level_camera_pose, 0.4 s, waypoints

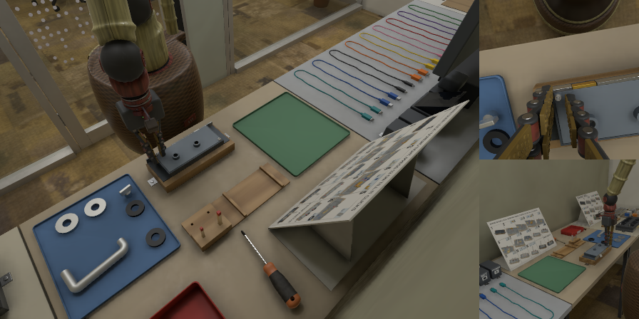R -234 591 511, 0 100 0, 83 0 56, 15. Base. Camera 1479, -1 77 63, 100 1 0
R441648378500600500583500556015 B500500500

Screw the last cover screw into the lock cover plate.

R442648379501600500523500597015
